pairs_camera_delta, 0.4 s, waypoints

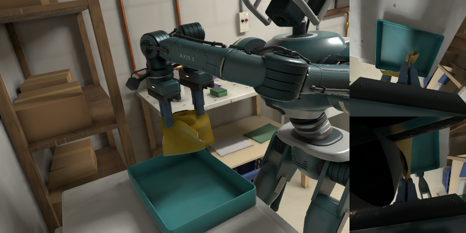R 71 -18 780, 15 92 36, -44 -27 86, 4. L -19 15 740, 13 92 38, -45 -29 85, 4. Base. Camera 1390, -14 -92 -38

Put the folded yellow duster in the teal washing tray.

R: position x=+9 y=+117 z=-93 rotation rx=-0.3 ry=+0.4 rz=-0.6 grip=-4 | L: position x=+9 y=+117 z=-92 rotation rx=-0.8 ry=-0.2 rz=-0.6 grip=-4
